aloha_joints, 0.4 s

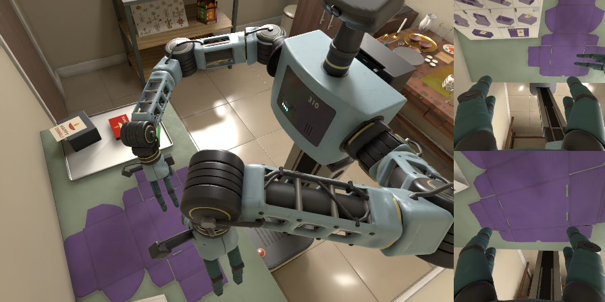R joints 79 29 -87 80 -82 78 -29, 507 -60 959, -13 29 -95, -22 -94 -26, 112, tips 19 -66 131, 19 66 131, -19 66 131, -19 -66 131. L joints 135 36 -119 78 124 -98 125, 511 229 1228, 0 0 -100, 0 -100 0, 112, tips 19 66 131, 19 -66 131, -19 -66 131, -19 66 131. Torso joints 750. Base. Camera 586 358 1723, -33 -49 -81, -88 48 7
[2.350, 0.636, -2.078, 1.358, 2.157, -1.708, 2.174, 1.00, 0.019, 0.066, 0.131, 0.019, -0.066, 0.131, -0.019, -0.066, 0.131, -0.019, 0.066, 0.131, 1.385, 0.500, -1.513, 1.391, -1.434, 1.368, -0.511, 1.00, 0.019, -0.066, 0.131, 0.019, 0.066, 0.131, -0.019, 0.066, 0.131, -0.019, -0.066, 0.131, 0.750, 0.000, 0.000, 0.000]

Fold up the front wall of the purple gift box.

[2.350, 0.636, -2.078, 1.358, 2.157, -1.709, 2.174, 1.00, 0.019, 0.066, 0.131, 0.019, -0.066, 0.131, -0.019, -0.066, 0.131, -0.019, 0.066, 0.131, 1.387, 0.464, -1.483, 1.354, -1.710, 1.521, -0.673, 1.00, 0.019, -0.066, 0.131, 0.019, 0.066, 0.131, -0.019, 0.066, 0.131, -0.019, -0.066, 0.131, 0.749, 0.000, 0.000, 0.000]
